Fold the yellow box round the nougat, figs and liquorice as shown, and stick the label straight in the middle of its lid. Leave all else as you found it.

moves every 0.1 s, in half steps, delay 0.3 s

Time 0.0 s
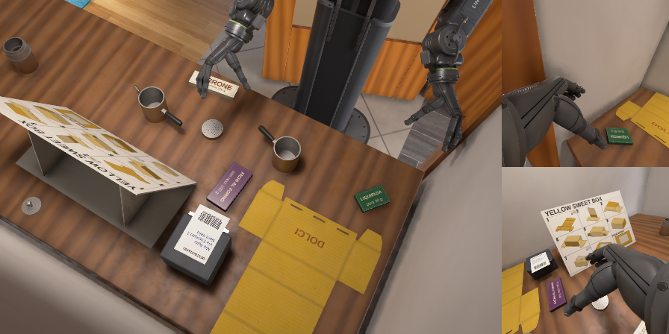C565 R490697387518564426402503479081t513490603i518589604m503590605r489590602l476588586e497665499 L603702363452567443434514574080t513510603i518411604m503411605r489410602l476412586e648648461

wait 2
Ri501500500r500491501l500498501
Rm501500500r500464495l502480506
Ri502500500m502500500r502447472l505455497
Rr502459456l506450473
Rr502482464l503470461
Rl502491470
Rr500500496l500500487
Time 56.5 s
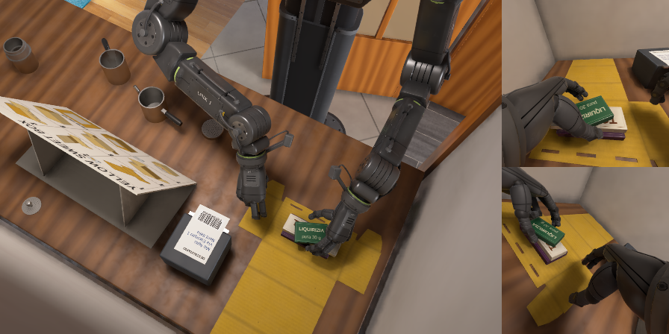C565 R513729333519598499488502401057t512505605i520574606m505574605r492534556l483533550e455680412 L541732314443582505508500600063t512498605i520423605m506423606r492466555l482467550e605695401

R502508499 L484450473497518483500
R502508499 L478470460495524475500
R500510500 L474484453494530471500
R500510500 L471494447494532466500
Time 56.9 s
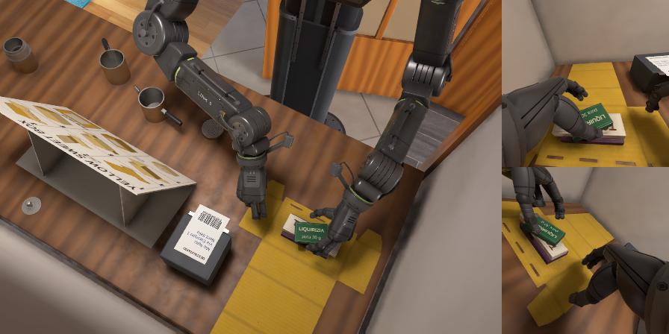C565 R513730333519598499488502401057t512505605i520574606m505574605r492534556l483533550e455680412 L540724313447584507513500599063t512498605i520423605m506423606r492466555l482467550e606694395

R500508500 L471498447496534465500
R500508500 L471498447496534465500
R500508500e501496495 L471498447494534466500
R500508500 L468498447494532466500
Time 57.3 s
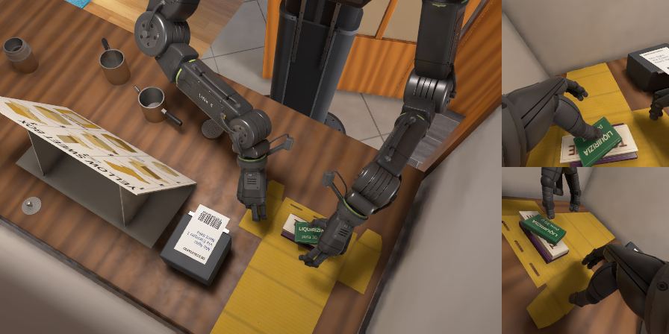C565 R513732332519598499488502401057t512505605i520574606m505574605r492534556l483533550e456681412 L536722304464593512530499596063t512498605i520423605m506423606r492466555l482467550e602689380

R500508500 L469500449494532466500
R500510500 L470504450492532467500
R501510502 L473510455493530469500
R503508501 L479524466495524475500
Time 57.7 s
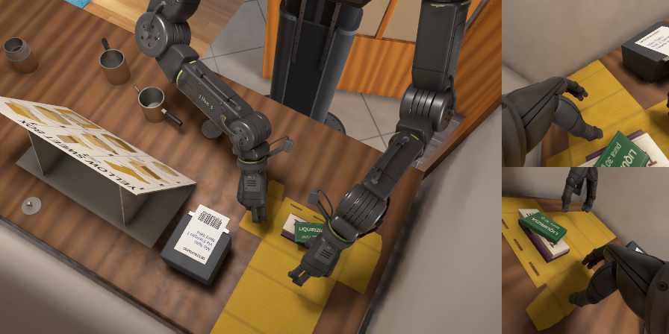C565 R513733332519598499488502401057t512505605i520574606m505574605r492534556l483533550e456680412 L531723295486598514548494588063t512498605i520423605m506423606r492466555l482467550e594682366

R502508499 L486538476496516481500
R502508499 L490556487497510490500
R502508499 L497566495
L500550500
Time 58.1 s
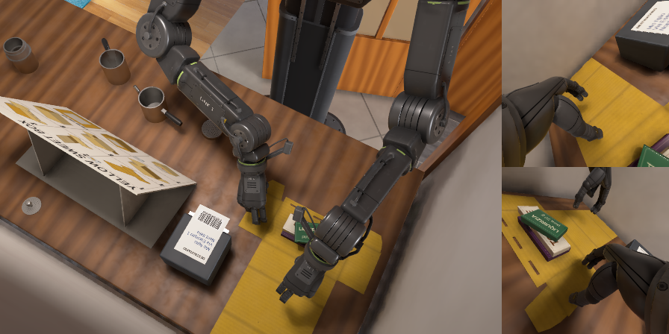C565 R513735332519598499488502401057t512505605i520574606m505574605r492534556l483533550e457681411 L527726287506599512560487579063t512498605i520423605m506423606r492466555l482467550e585675358

L501526502
hold
hold
hold
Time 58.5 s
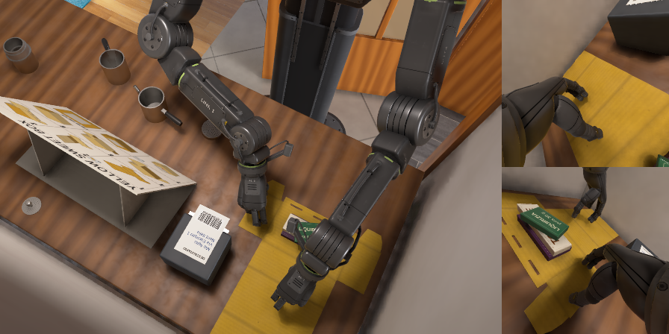C565 R513737331519598499489502401057t512505605i520574606m505574605r492534556l483533550e458681411 L527736285509599511562486577063t512498605i520423605m506423606r492466555l482467550e581674357

hold
Lt500501500i499498501m499505499
Lt500505500i497494500m498520492
Lt500509499i495491499m499536474
Lt501510498i495491498m500532463
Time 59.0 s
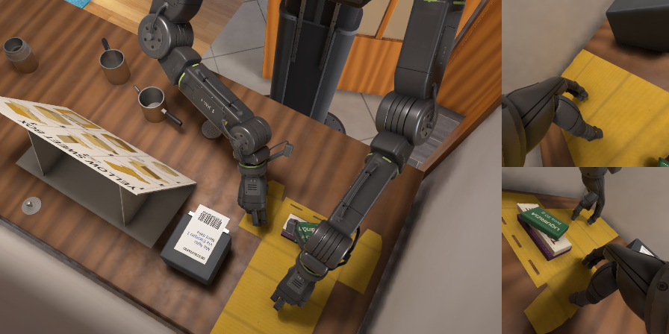C565 R513737331519598499488502401057t512505605i520574606m505574605r492534556l483533550e458681411 L527736285509599511562486577062t512499605i519422605m505424605r492466555l482467550e581674357

Lm501517471
Li498497499m501505486
Lt500502500i499499500m501502494
Lm500500496
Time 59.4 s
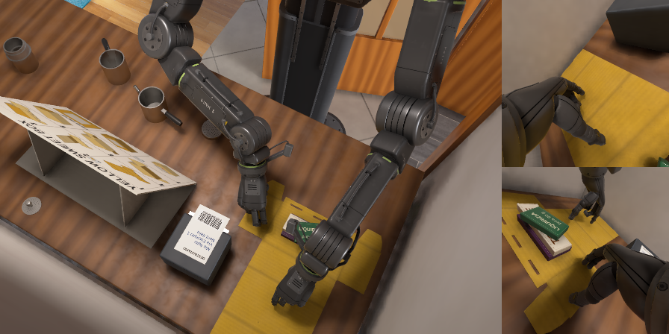C565 R513737331519598499488502401057t512505605i520574606m505574605r492534556l483533550e458681411 L527736285509599511562486577059t513509603i514412604m505462570r492466555l482467550e581674357

L499498503
hold
Rt500499500i499502500m499495499
Rt500494500i497508500m499479491
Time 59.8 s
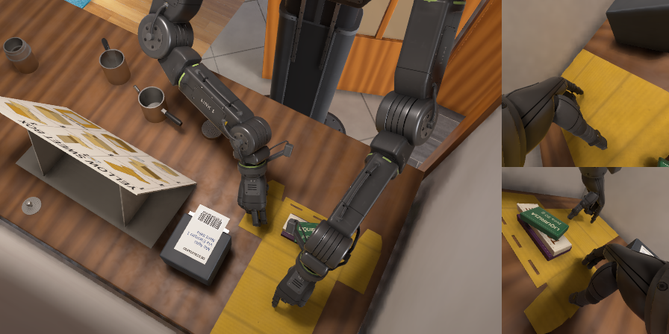C565 R513737331519598499488502401057t512505605i520574606m505574605r492534556l483533550e458681411 L527736285509599511562486577061t513511603i513411604m505463563r492466555l482467550e581674357

Rt500489499i494512499m499468477
Rt500487499i494512498m500471465
Rt500490499m501485472
Rm501495485
Rm501498494
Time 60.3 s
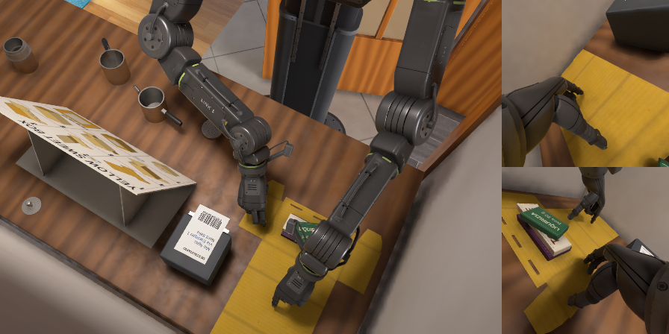C565 R513737331519598499488502401056t512497604i516584605m504546588r492534556l483533550e458681411 L527736285509599511562486577061t513511603i513411604m505463563r492466555l482467550e581674357

Rm500500495
hold
hold
hold
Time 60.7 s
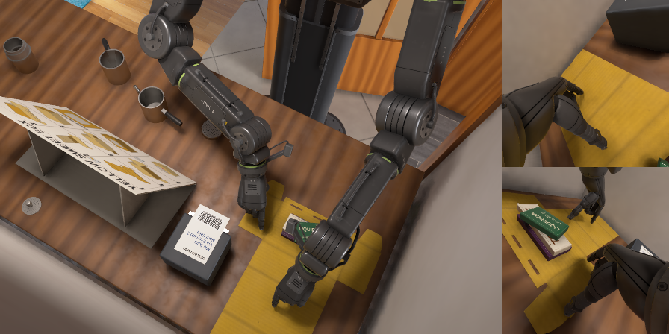C565 R513737331519598499488502401060t512489603i513589604m505536565r492534556l483533550e458681411 L527736285509599511562486577061t513511603i513411604m505463563r492466555l482467550e581674357

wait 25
R499510503 L501510502
R499520503 L502520503
R499526503 L501528502
R500526504500498500500 L501530506
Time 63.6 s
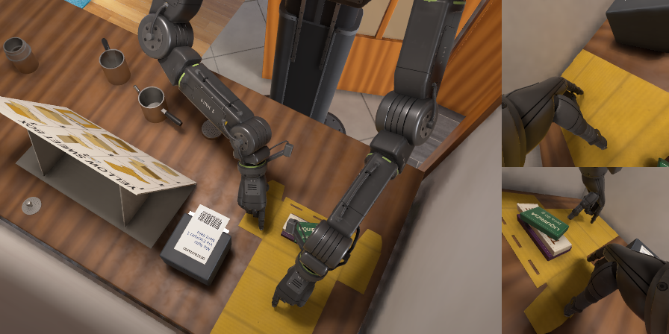C565 R513737331519598499488501401061t512489603i513589604m505537562r492534556l483533550e458681411 L527737285509599511562486577061t513511603i513411604m505463563r492466555l482467550e580674357

R500518519500496500500 L502520520500496500500
R498510532500494500500 L508520540502494499500
R495506543500492500500 L509516550503492498500
R494506548500492500500 L512512558505492497500i503506503
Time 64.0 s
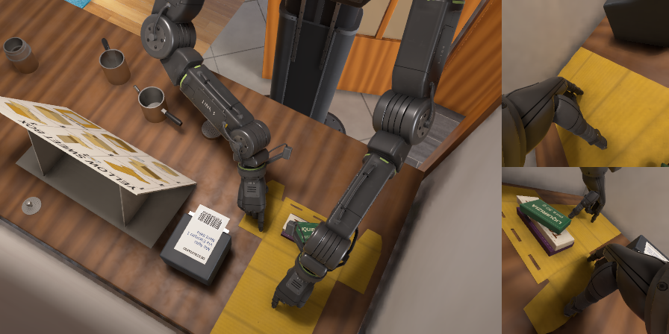C565 R513741332519598499489501401062t512489603i513590603m505537562r492534556l483533550e459682412 L527740286508599510562488578062t513511603i511409603m505463563r492466555l482467550e580675358

R492504553500490500500i499496502 L512510563504492495500i504510505
R493504555502490499500e468496528 L512510563504492495500i504512506
R494504552502490499500i499495502 L511510561505492497500i504514506
R494506552503492501500t498500500i500495502 L511510561505492497500i504516507
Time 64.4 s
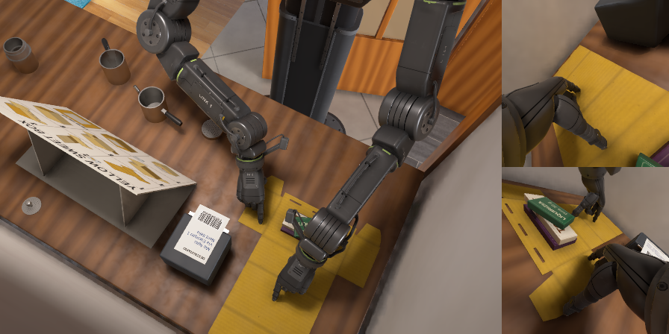C565 R512741339519598500494501400062t514490603i513592603m505537562r492534556l483533550e455682418 L528741294507599509558488581065t513511603i510403600m505463563r492466555l482467550e586681365

R494506552501492502500 L513510560507490496500i504517507
R495506554501490502500 L513510560507490496500i504519507
R495506554502490499500t498501500 L513510560507492496500i503519506
R497506553502490499500i500495502 L512512563507492496500i503520506
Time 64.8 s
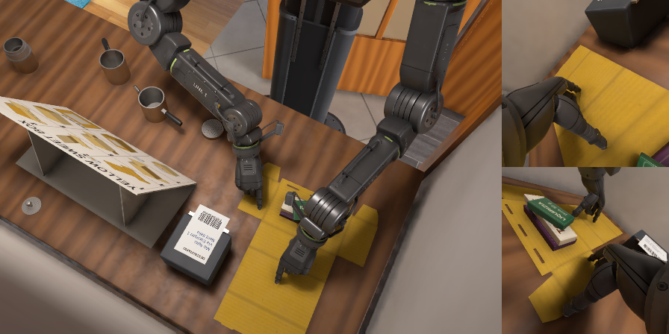C565 R511741348519598501499501400062t514489603i513590603m505537562r492534556l483533550e450682423 L529741303506599509553489584064t513511603i512405601m505463563r492466555l482467550e591686372

R496506551503490501500 L512512563507492496500i503520506
R496506551503490501500t498501500 L512514563507492496500i503521506
R497504553503490501500 L513514560507492496500
R495504554502490499500t497501500i500494502 L514514562507492496500i503522506
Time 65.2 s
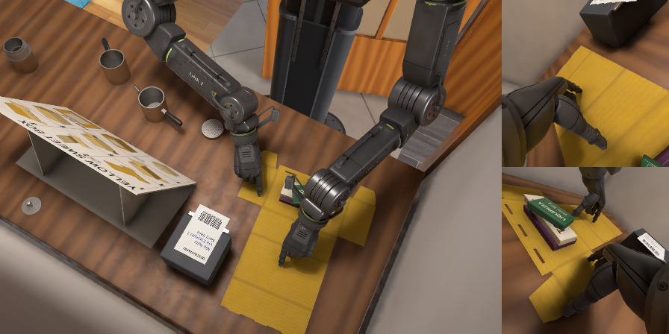C565 R510741356519598501505501400062t513489603i513590603m505537562r492534556l483533550e446681429 L531740313506599509549489587063t513511603i513407602m505463563r492466555l482467550e595690379

R495506554502490499500 L514514562507492496500i502522506
R497506553503490501500e479488527 L512514563509492495500i502522505
R497506553501492502500t498502500i500494502e480488526 L512514563509492495500
R499506552503494501500 L510516564
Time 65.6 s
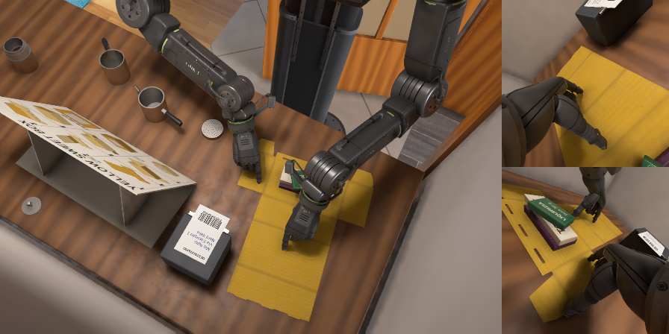C565 R509741365519598503510501401062t513489603i513590603m505537562r492534556l483533550e442680434 L532740322505599509544490589061t513511603i514410604m505463563r492466555l482467550e599692386

R499504552i500493502 L509516565510496497500
R499506552t499502500 L506518564i502513503
R499506552t499503500 L506518564i502512502
R500506551t500504501 L505518562509500495500i502511502
